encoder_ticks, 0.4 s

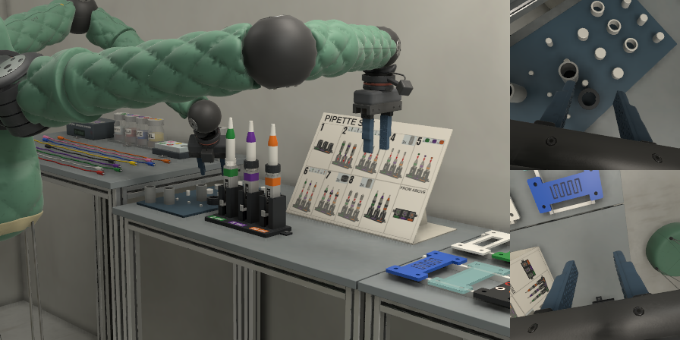R joints 123 70 -122 101 -80 87 -67, 731 -547 273, 0 0 -100, -100 -7 0, 46. L joints 108 24 -127 108 67 -78 -50, 799 111 105, 43 39 -82, 67 -75 0, 49. Torso joints 707. Camera -620 -1731 591, 64 74 -20, 76 -65 0
3450,2847,657,3197,1139,3036,1288,46,3277,2325,606,3274,2805,1161,1478,49,707

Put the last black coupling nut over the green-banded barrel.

3450,2848,657,3198,1139,3036,1288,46,3221,2330,621,3261,2757,1153,1488,49,707
